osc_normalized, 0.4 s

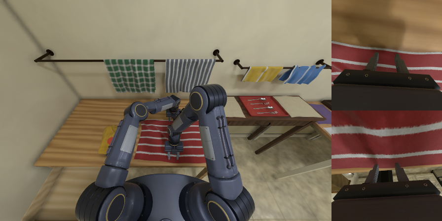R 298 -49 847, -37 0 -93, 0 -100 0, 44. L 599 -59 846, 0 0 -100, 0 -100 0, 44. Base. Head 0 49. Camera 52 0 1597, 66 0 -75, 0 -100 0

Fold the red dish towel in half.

[-0.004, -0.001, -0.061, 0.000, 0.000, 0.000, 0.20, -0.006, 0.004, -0.068, 0.000, 0.000, 0.000, 0.21, 0.000, 0.000, 0.000, 0.000, 0.000]
